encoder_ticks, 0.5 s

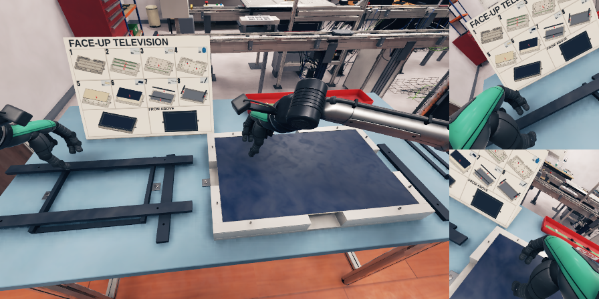R joints 79 57 -79 122 49 -68 73, 495 -119 80, 0 19 -98, 100 -1 0, 39, tips 15 19 124, 24 73 125, 6 73 125, -10 40 65, -21 39 59. L joints 63 86 -62 115 73 -49 38, 496 329 79, 1 -19 -98, -100 -1 0, 39, tips 15 -19 124, 24 -73 125, 6 -73 125, -10 -40 66, -21 -39 59. Torso joints 259. Base. Head -6 40. Camera 131 -9 446, 69 -8 -72, -10 -99 1
2944,2699,1153,3434,2611,1277,2882,39,15,19,124,24,73,125,6,73,125,-10,40,65,-21,39,59,2761,3024,1337,3354,2876,1495,2482,39,15,-19,124,24,-73,125,6,-73,125,-10,-40,66,-21,-39,59,259,0,0,2048,1979,2500

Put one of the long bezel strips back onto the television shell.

2996,2369,1106,3265,2537,1102,2959,38,15,20,124,25,73,125,6,73,126,-10,40,66,-21,39,60,2753,3048,1356,3192,2973,1508,2241,37,15,-20,124,24,-73,125,6,-73,125,-11,-40,66,-21,-39,60,258,0,0,2048,1980,2499
